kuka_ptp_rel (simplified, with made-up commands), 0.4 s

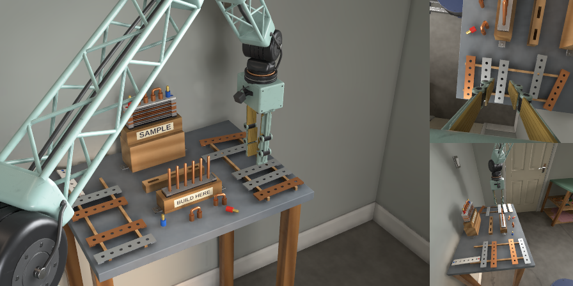R joints 55 63 74 0 45 35, 570 -777 872, -1 3 -100, 100 0 -1, 44. Torso joints 245. Base. Camera -597 18 1795, 74 -41 -53, -49 -87 -1

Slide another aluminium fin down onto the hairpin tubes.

PTP_REL {A1 0.08, A2 1.18, A3 -0.82, A4 0.02, A5 -0.31, A6 -0.10}
